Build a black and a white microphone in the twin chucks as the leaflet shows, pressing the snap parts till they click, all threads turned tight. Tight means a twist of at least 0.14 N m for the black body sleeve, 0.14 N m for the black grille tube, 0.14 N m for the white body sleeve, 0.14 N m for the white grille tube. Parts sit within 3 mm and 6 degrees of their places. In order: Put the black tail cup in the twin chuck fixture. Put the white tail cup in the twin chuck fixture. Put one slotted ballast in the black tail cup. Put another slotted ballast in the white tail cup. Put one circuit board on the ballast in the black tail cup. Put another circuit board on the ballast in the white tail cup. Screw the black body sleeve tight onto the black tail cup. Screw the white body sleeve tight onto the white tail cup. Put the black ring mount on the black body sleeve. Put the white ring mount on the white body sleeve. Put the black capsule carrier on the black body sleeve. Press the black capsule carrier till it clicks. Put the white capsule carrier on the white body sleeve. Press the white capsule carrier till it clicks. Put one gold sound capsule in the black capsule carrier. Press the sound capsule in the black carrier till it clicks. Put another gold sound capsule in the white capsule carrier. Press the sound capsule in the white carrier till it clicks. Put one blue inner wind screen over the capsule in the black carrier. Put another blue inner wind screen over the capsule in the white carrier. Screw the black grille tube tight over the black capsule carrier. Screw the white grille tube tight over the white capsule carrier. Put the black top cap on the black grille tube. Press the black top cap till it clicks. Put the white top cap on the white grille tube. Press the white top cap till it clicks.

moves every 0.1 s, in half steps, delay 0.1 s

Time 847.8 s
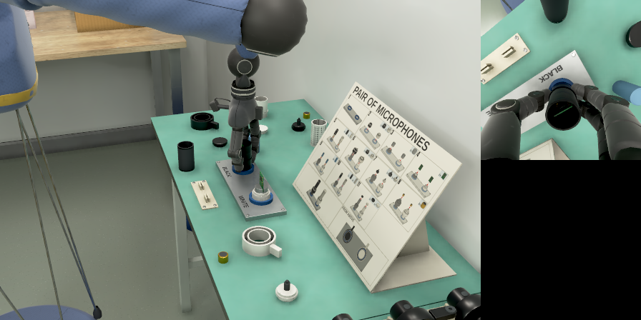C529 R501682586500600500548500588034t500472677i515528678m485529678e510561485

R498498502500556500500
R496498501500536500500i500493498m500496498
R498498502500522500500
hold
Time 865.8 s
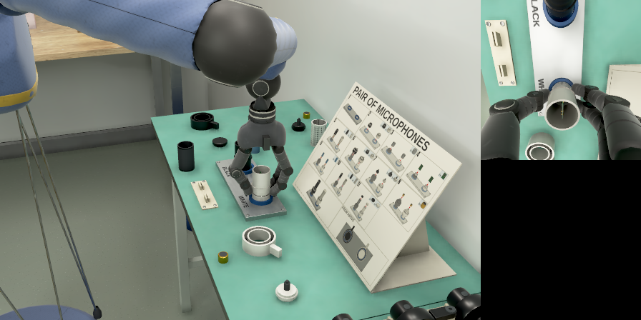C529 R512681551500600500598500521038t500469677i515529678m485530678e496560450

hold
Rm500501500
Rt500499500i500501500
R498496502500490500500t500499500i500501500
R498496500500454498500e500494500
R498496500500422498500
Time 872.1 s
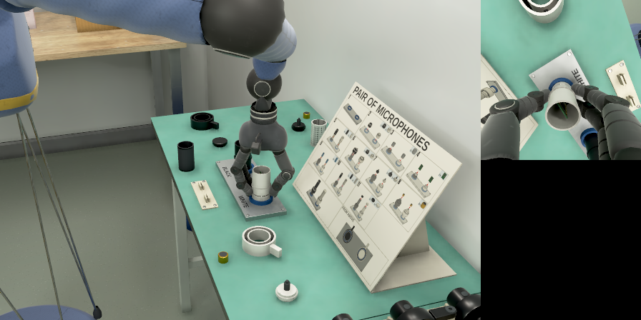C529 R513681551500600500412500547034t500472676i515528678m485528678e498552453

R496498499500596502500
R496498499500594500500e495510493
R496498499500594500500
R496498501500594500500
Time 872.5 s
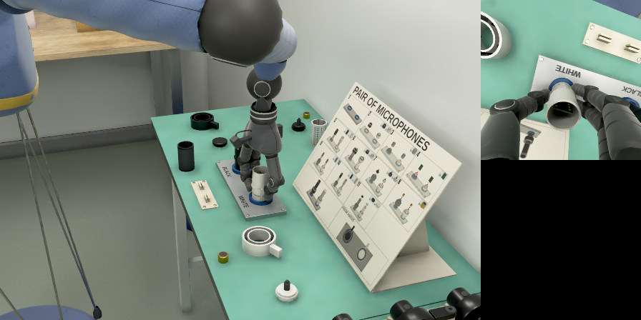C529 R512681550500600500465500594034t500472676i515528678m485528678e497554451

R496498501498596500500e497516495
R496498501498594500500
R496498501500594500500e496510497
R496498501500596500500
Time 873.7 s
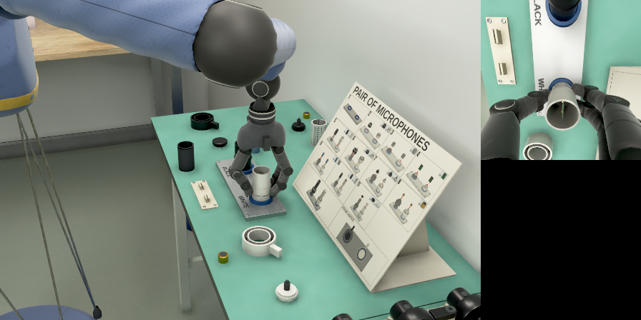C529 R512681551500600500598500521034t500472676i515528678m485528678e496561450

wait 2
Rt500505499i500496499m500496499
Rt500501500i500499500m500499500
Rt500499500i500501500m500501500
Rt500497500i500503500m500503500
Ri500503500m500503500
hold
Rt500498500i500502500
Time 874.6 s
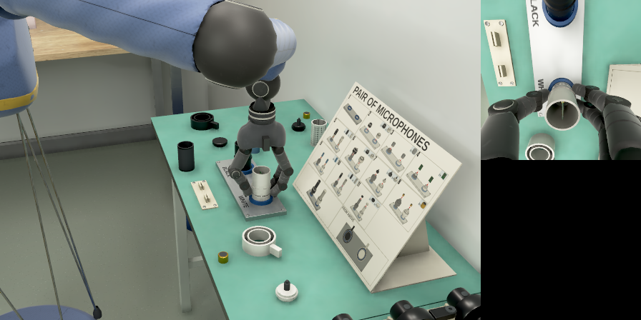C529 R512682551500600501598500520041t500468677i515531678m485532678e496561450

hold
R496496499500482500500
R498496500500446500500e502492502
R498496500500418500500
R500496500500408500500e502488500
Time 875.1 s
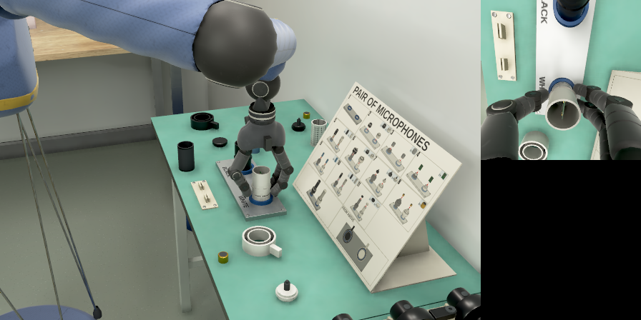C529 R512681551500600500589500546043t500467677i515532678m485532678e496559450

R500496500500408498500
R500496500500408498500e502486500
R498496500500408500500
R500496502500408500500
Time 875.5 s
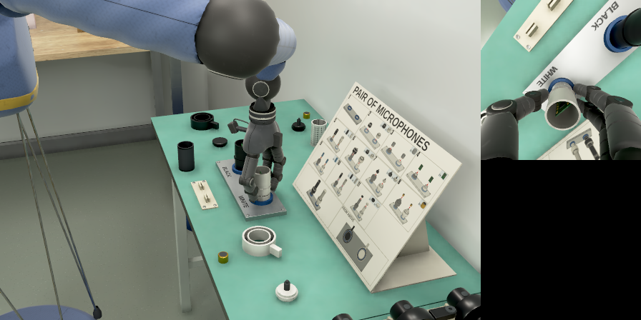C529 R512681550500600500538500592043t500467677i515532678m485532678e497556451

R500496502500406500500e502494502
R498496502500406500500
R498496502500408500500e502488500
R498498500500408498500
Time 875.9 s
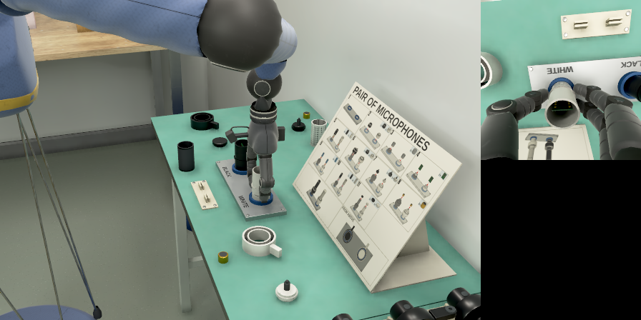C529 R512681550500600500469500595043t500467677i515532678m485532678e498554452

R500496502502406498500e501490504
R500498502500404500500
R500498502500404500500e503488505
R497496504500404500500
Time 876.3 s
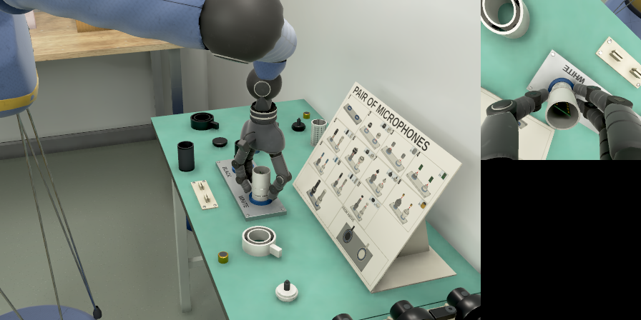C529 R513681551500600500414500550043t500467677i515532678m485532678e498552453

R497496504500404500500
R497498504502404500500e502490502
R498498502502404498500
R498496502500404498500e503484505
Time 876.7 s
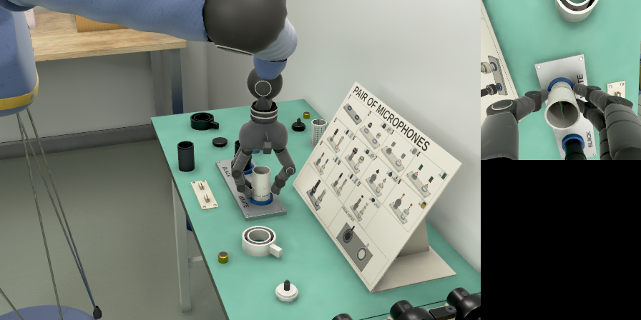C529 R513681551499600500402500479043t500467677i515532678m485532678e499549454

R498496502500404500500
R497496504500404500500
R495496503500404500500e504488503
R496498501502404500500
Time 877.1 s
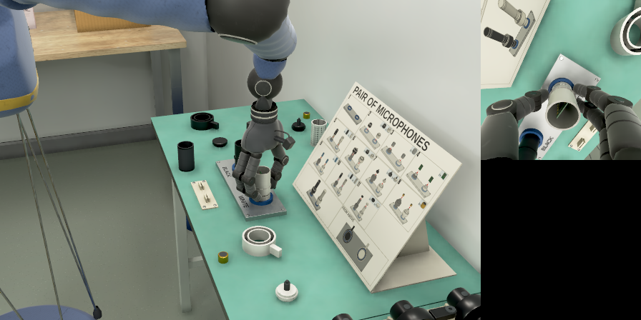C529 R513681551500600500441500419043t500467677i515532678m485532678e500546456

R496498501502404500500e502484502
R496496501500404498500
R497496504500404498500
R494498501500404500500e502488502
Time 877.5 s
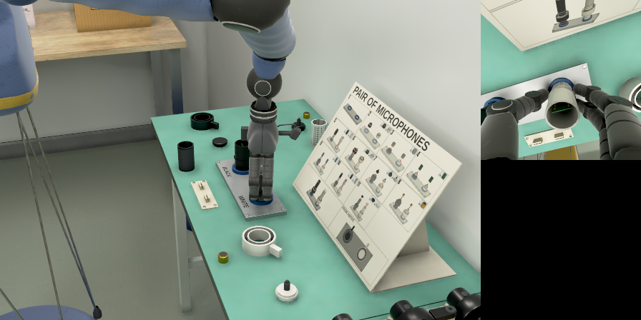C529 R512681551500600500511500401043t500467677i515532678m485532678e501542458

R496496499502420500500
R498496500500458500500
R496498499500488500500
hold
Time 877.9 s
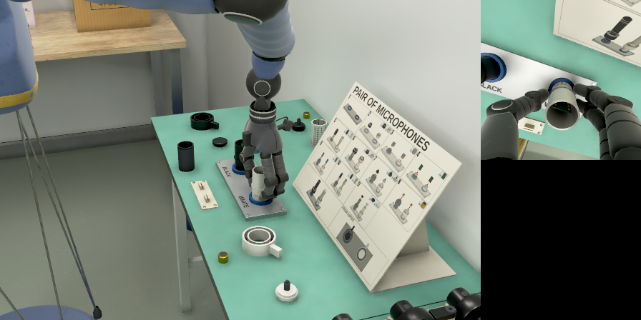C529 R512681551500600500555500416043t500467677i515532678m485532678e501541458

hold
Rt500505500i500495500m500496500
hold
Rt500505500i500495500m500496500
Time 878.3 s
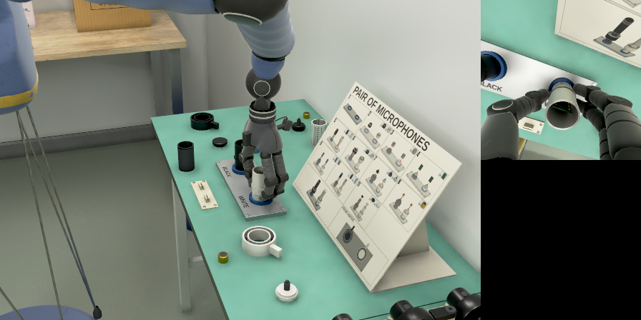C529 R512681551500600500555500416037t500470677i515529678m485530678e501541458

Rt500502500i500500499m500501500
R498498502t500503499i500498499m500498500
Rt500506498i500495499m500496499
Rt500508497i500493498m500493498
hold
Rt500508498
Ri500494499
R498496502500510500500
R500496502500538500500
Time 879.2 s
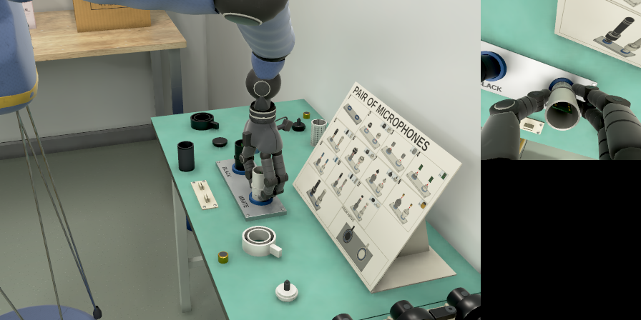C529 R512681551500600500554500416034t500472676i515528678m485529677e501541458

R500498502498564500500
R500498502498584500500e499516496
R500498502500592500500
R500498500500594500500
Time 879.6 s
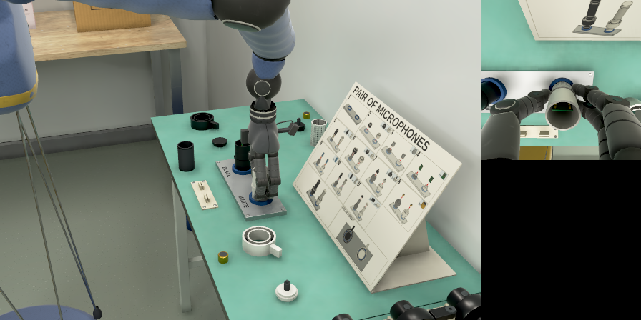C529 R512681551500600500505500400034t500472676i515528678m485529677e500544457

R500498500498596500500e497516493
R500500500498596500500
R500498500498596500500
R498498498500596500500e494516491
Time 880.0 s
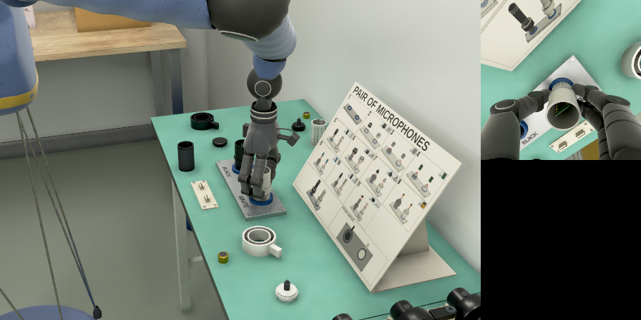C529 R513681551500600500437500422034t500472676i515528678m485529677e500548455

R498500498500596500500
R498500498498596500500
R498498500498596500500e497512493
R496498499500596500500
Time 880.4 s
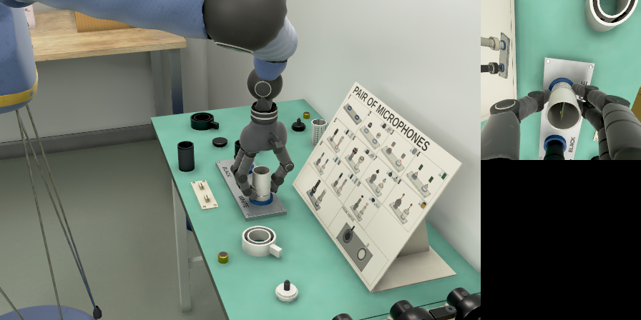C529 R513682551500600500401500484034t500472676i515528678m485529677e499550454

R496498499500594500500
R496498497500594502500e495516495
R496500499500596502500
R496498499498596500500
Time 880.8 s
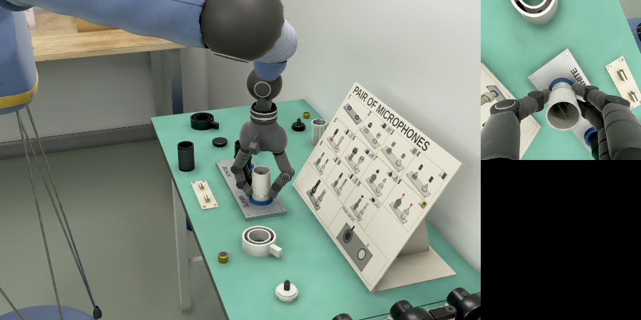C529 R513681550500600500415500553034t500472676i515528678m485529677e498553452

R496498499498596500500e497512495
R496500501500596500500
R496498501500596500500
R496498501500596500500e496510497
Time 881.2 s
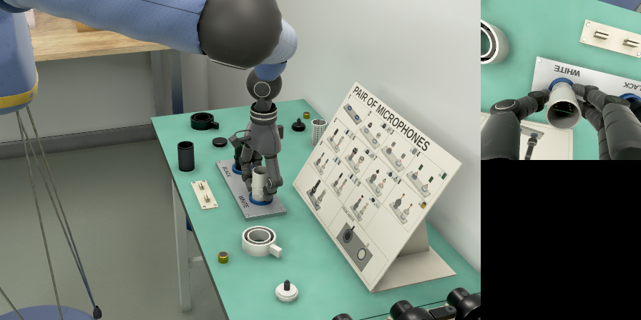C529 R512682550500600500473500596034t500472676i515528678m485529677e497556451

R496498501500594500500
R495498503500596500500
R495498503500596500500
R495498503500596500500e496512497
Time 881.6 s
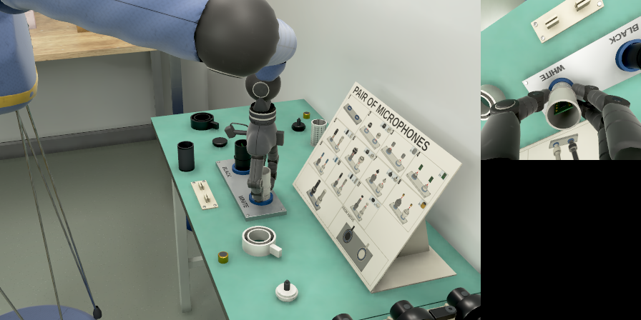C529 R512682550500600500544500590034t500472676i515528678m485529677e496559450

R495498503500594500500
R497498504500584500500
R497498504500572500500e497508495
R498498502500556500500
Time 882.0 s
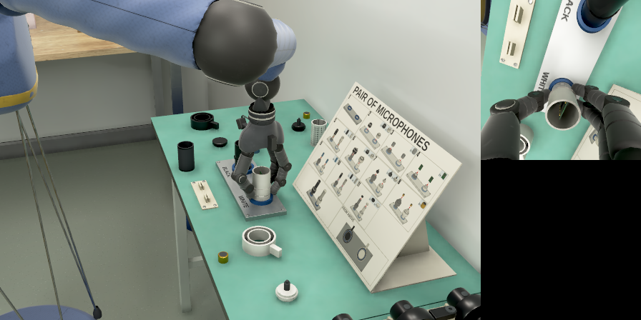C529 R512682551500600500590500544034t500472676i515528678m485529677e496560450

R498498502500538500500
R498498502500522500500
R498498502500510500500
hold
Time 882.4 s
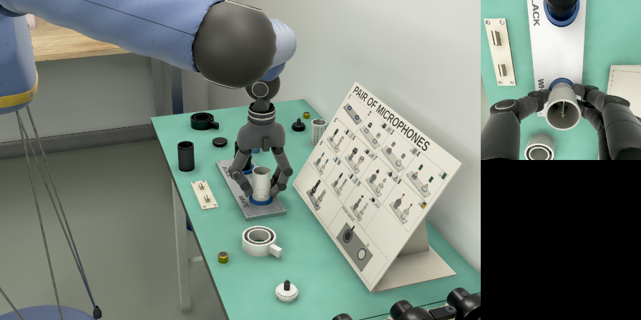C529 R511682551500600500598500519034t500472676i515528678m485529677e496561450

hold
Rt500504499i500496499m500497500
Rt500501500i500499500m500499500
Rt500499500i500501500m500501500
Rt500498500i500503500m500503500
Rt500497500i500503500m500503500
hold
Rt500498500m500501500
Rt500498500i500501500m500499500
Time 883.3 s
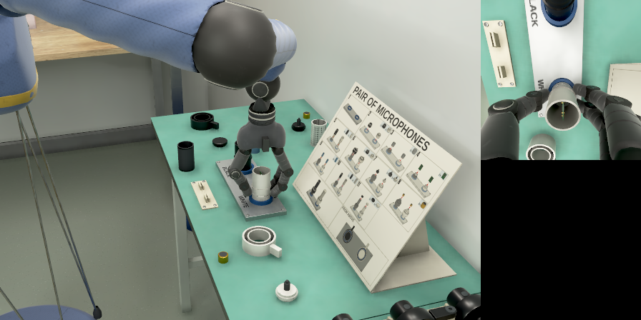C529 R512682551500600500598500519041t500468677i515531678m485532678e496561450

R498496502500486500500m500499500
R498496500500450500500m500500501
R498496500500420500500e502490500
R500496500500408498500m500501500
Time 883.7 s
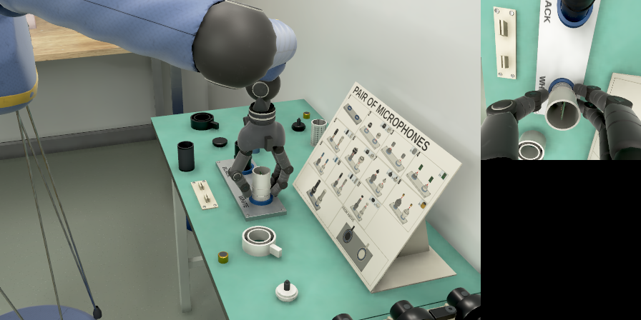C529 R512682551500600500586500551043t500467677i515532678m485532678e496560450

R500496500500408498500
R498496500500408500500e502486500
R498496500500408500500
R500496500500406500500
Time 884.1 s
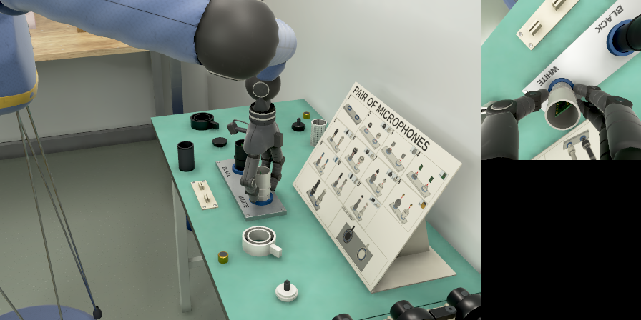C529 R512681550500600500532500595043t500467677i515532678m485532678e496557451

R500498500500408500500e502490500
R500496502500408500500
R498496502500406498500
R500496502500404498500e502486500
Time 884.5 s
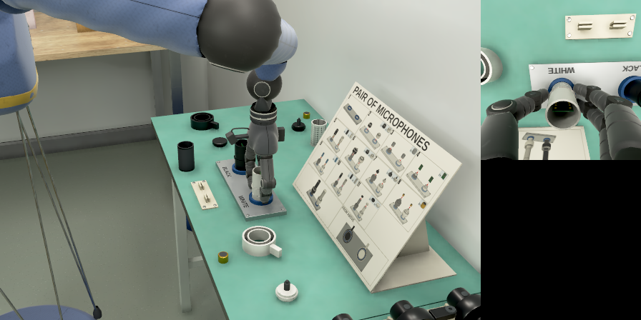C529 R512681550500600500463500593043t500467677i515532678m485532678e497555451

R500498502500404500500
R499496504500404500500
R498498502500404500500e502490500
R498496502500404500500
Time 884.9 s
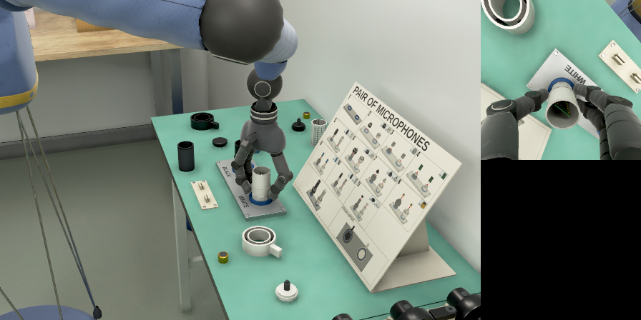C529 R513681551500600500410500544043t500467677i515532678m485532678e498552453

R497496504500404500500
R497498504500402498500e502488500
R498498502502404498500
R498496502502404500500e502484502
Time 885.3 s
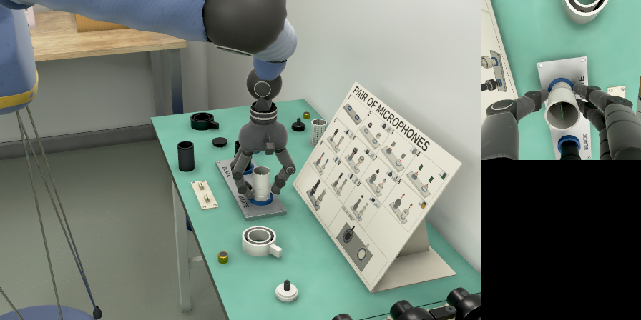C529 R513681551500600500404500472043t500467677i515532678m485532678e499550454

R496498501500404500500
R497496504500404498500
R498496502500404500500
R498496502500402500500e503486505
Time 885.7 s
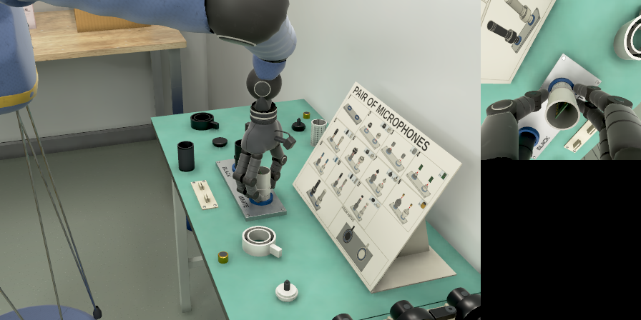C529 R513681551500600500447500415043t500467677i515532678m485532678e500547455

R495498503500402500500
R495496503500404500500e505484505
R496496501502404500500
R496498499502404500500
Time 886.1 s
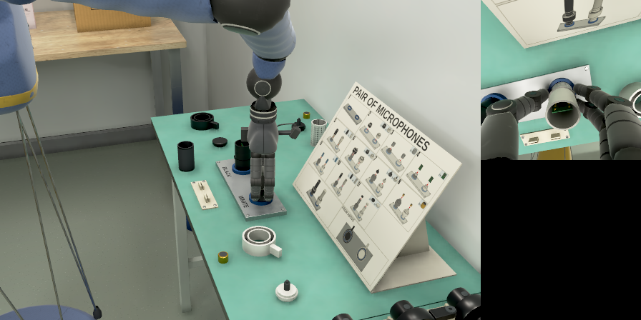C529 R512681551500600500518500402043t500467677i515532678m485532678e501543457

R496498499500418498500e503486507
R496496501500456498500
hold
hold
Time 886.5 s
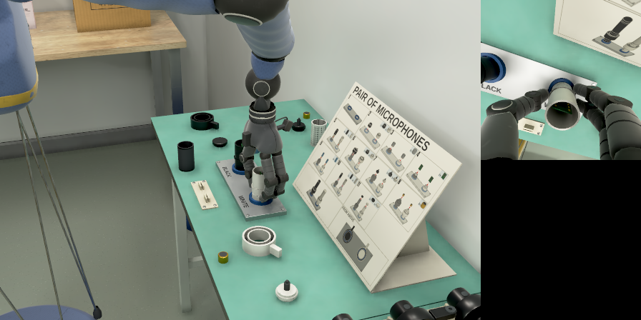C529 R512681551500600500553500415043t500467677i515532678m485532678e501541458

Rt500503500i500497500m500498500
Rt500505500i500495500m500495500
Rt500505500i500495500
Rt500505500i500495500m500495500
Rt500502500i500499500m500499500
Rt500504498i500497499m500497499
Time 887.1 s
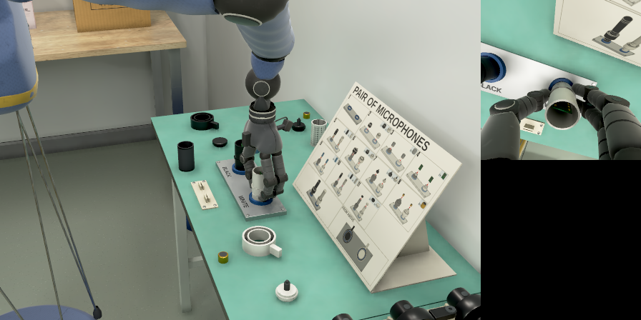C529 R512681551500600500553500415034t500471676i515528678m485528678e501541458

Rt500507497i500494498m500495498
Rt500509497i500493498m500494498
hold
Rm500494499
R498496502500502500500
R498496502500524500500
R498498502500552500500
R500498502500576500500
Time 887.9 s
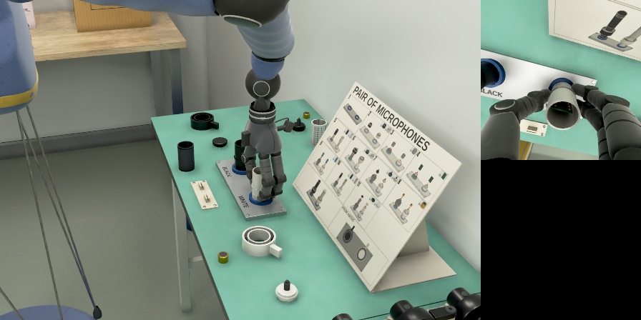C529 R512682551500600500536500407034t500471676i515528678m485528678e501542458

R500498500500592500500e496516491
R500498500500598500500
R500498500498598500500
R500500500498596500500e497518493
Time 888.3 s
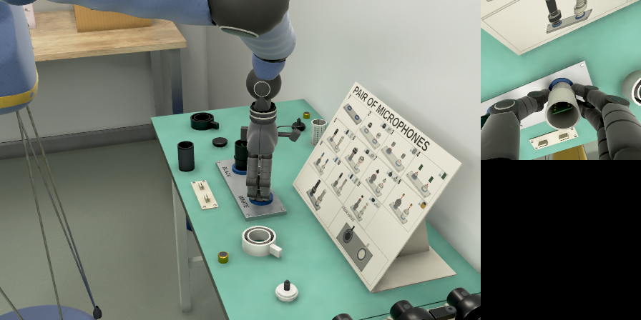C529 R512682551500600500466500406034t500471676i515527678m485528678e500546456

R500500500500598500500
R498498500500598500500
R498498498500598500500e495512493
R498500498500596500500
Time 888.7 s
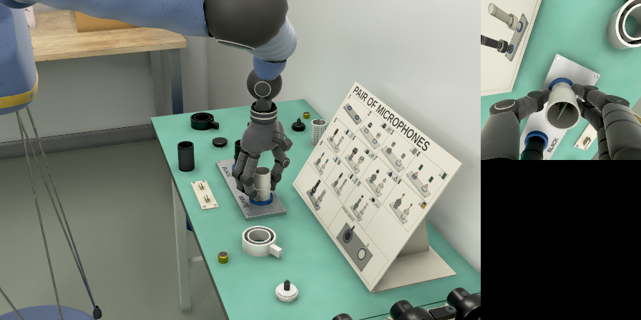C529 R513682551500600500411500454034t500471676i515527678m485528678e499549454

R498498500498596500500
R498498500498594500500
R496500499500594500500e495512493
R496498499500594500500
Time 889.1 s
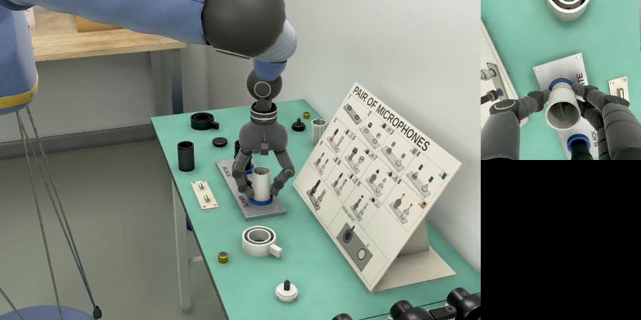C529 R513682551500600500403500524034t500471676i515527678m485528678e498552453

R496498499500594500500
R496500499500594500500
R496498499500594500500e496510497
R496498499498592502500
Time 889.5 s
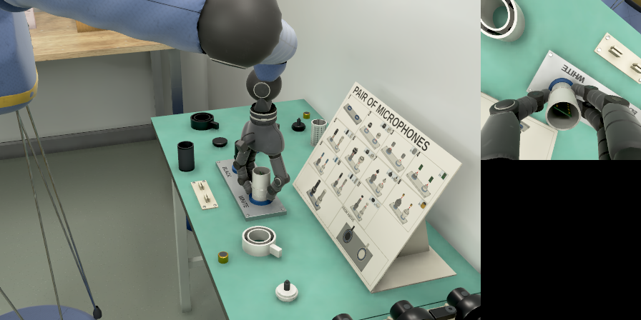C529 R512682550500600500442500582033t500472676i515527678m485529678e497554452

R498498502500594500500
R499498504500594500500t500507498m500492498
R500498502498594500500e497514495
R498498502498596500500
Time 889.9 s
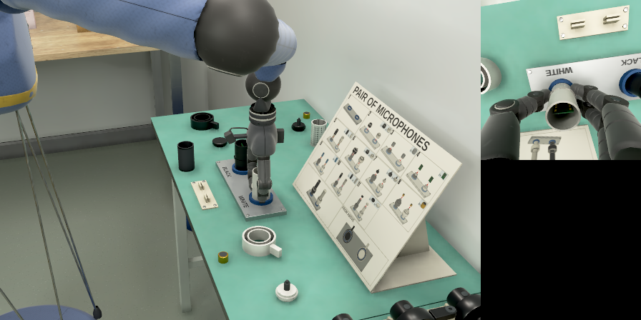C529 R512682550500600500509500600033t500472676i515526678m485529678e497557451

R498498502498594500500e497510495
R498498502500594500500
R498496502500586500500
R498498502500570500500e497506495
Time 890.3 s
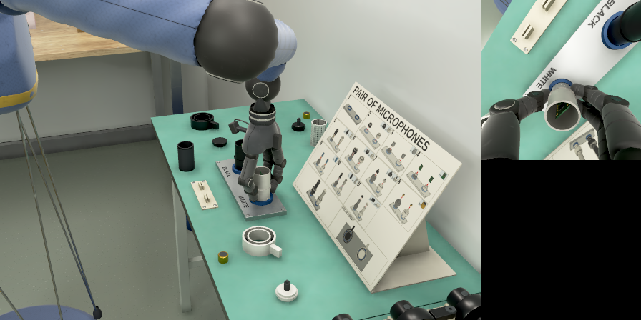C529 R512682551500600500570500571034t500472676i515527678m485529678e496560450

R498498502498552500500
R498496500498534500500
R498498500500520500500
hold
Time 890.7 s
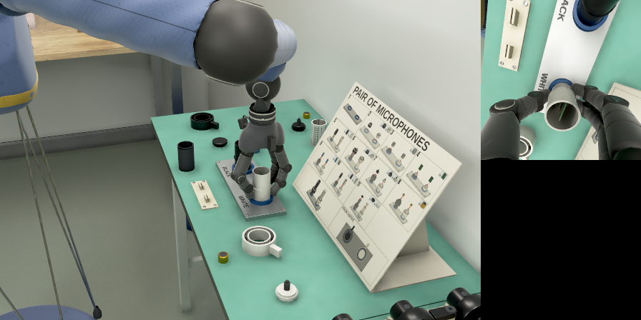C529 R512682551500600500587500549034t500471676i515527678m485528678e496560450

hold
Rt500505499i500496499m500495499
Rt500502500i500499500m500499500
Rt500499500i500501500m500501500
Rt500498500i500502500m500502500
Rt500497500i500503500m500503500
Rt500495500i500505500m500505500
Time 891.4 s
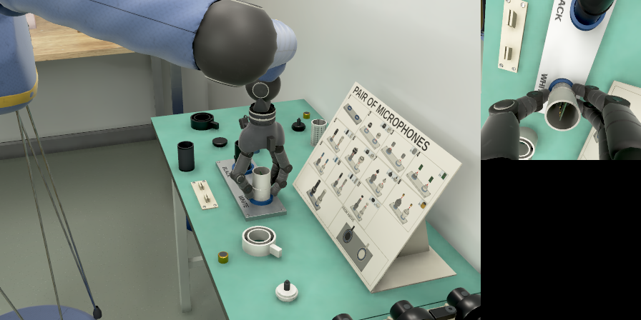C529 R512682551500600500587500548038t500469677i515529678m485531678e496560450

Rt500487500i500515500m500512500
Rt500480500i500521500m500519500
Rt500482500i500519500m500518500
hold
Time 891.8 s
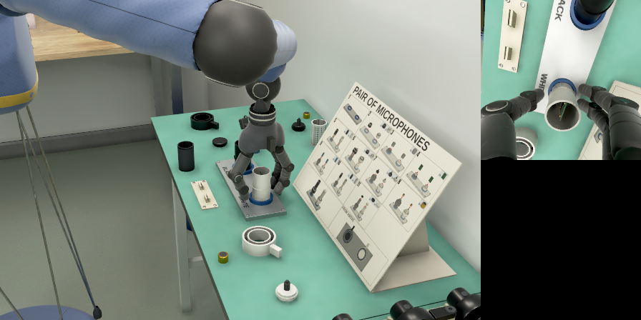C529 R512682551500600500588500548074t500451677i515548678m485547679e496560450

hold
hold
R498492500t500499500
R498476500
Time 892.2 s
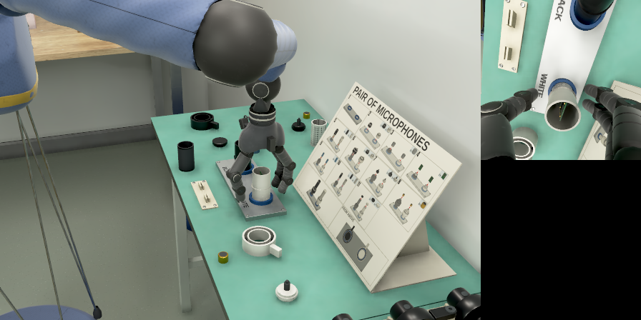C529 R512682551500600500588500548083t500447677i515552678m485553678e496560450

R496458501e503462496
R495436503e506442501
R494424509e507432505
R487426526500498500500e513436519
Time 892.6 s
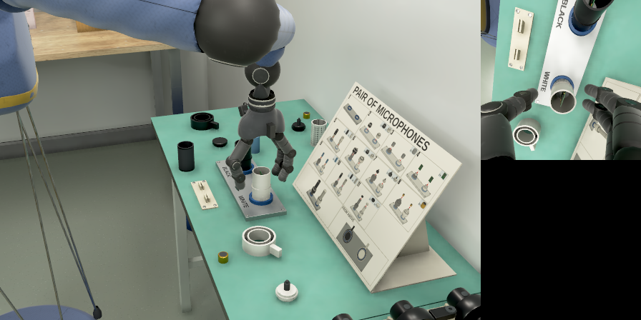C529 R511670551500600501588500548084t500446677i515553678m485553678e497549450

R481434547498494500500e524448539
R470460576498492502500
R461484603500492502500
R455502612500492500500
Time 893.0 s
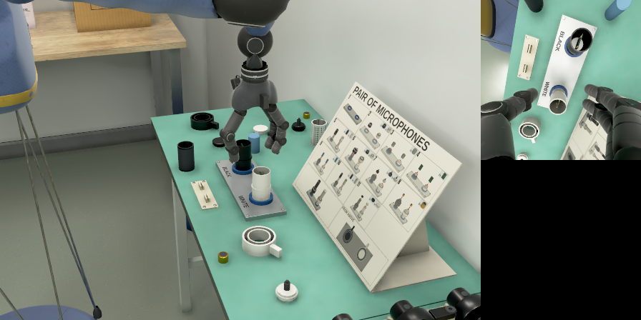C529 R506661567500600500585500553084t500446677i515553678m485553678e504543464

R455506612500490500500
R454508612500490500500
R454510610500490500500
R454510610500488500500e526466627
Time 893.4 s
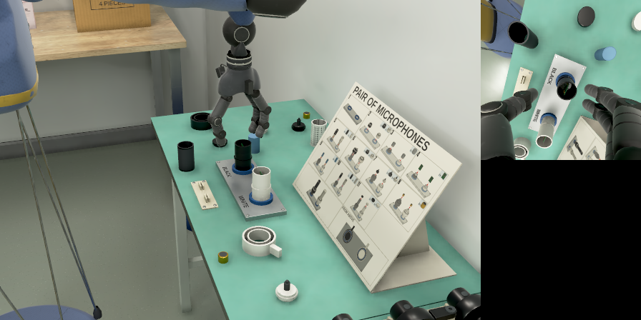C529 R496663591500600500581500559084t500446677i515553678m485553678e512547490

R456510610502488500500
R456508612502488500500e512494616
R456512608500488500500
R456512608500488500500
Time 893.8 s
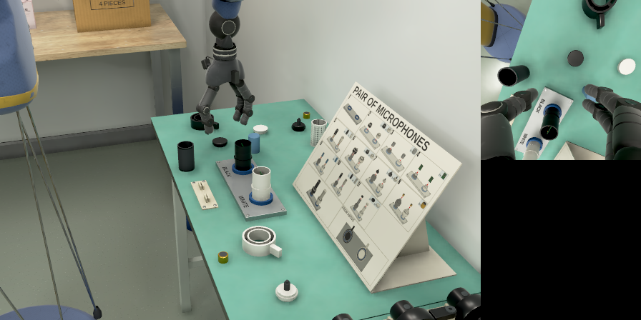C529 R487666615500600499575501566084t500446677i515553678m485553678e515543519

R456516608502488500500e494522611
R456516608502488498500e488518610
R456516610502490498500e484522613
R457518606502490498500e480524602
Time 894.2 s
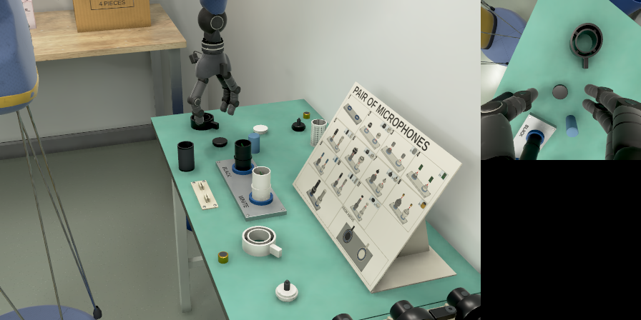C529 R479670639500600499569501572084t500446677i515553678m485553678e513547545

R460520597502490500500e477522591
R467518581502490500500e478516575
R473524562500492498500e478528563
R482518544502492498500e484524542
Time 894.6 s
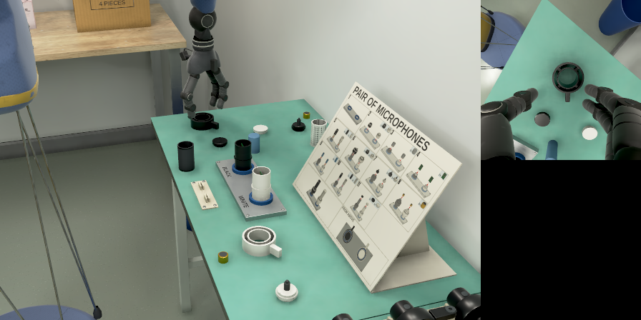C529 R472675656499600499564501577084t500446677i515553678m485553678e509550560

R488518524502494498500e493512519
R494512509e496510509
R497500504
hold
